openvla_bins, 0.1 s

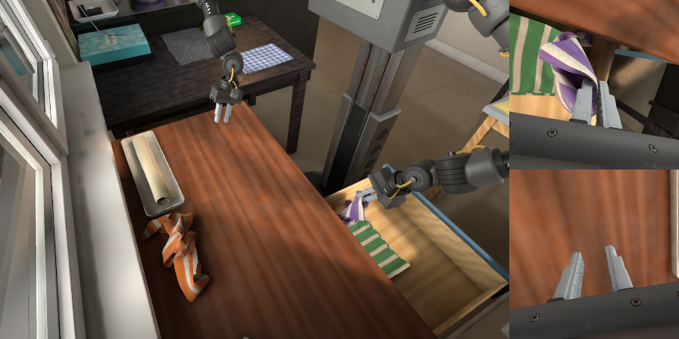R -126 -194 1084, -25 83 50, -82 9 -57, 29. L 342 87 899, -42 35 84, -42 -89 16, 7. Camera 1606, -1 -65 -76

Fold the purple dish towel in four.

128 128 128 128 128 128 68 130 133 132 128 128 128 10
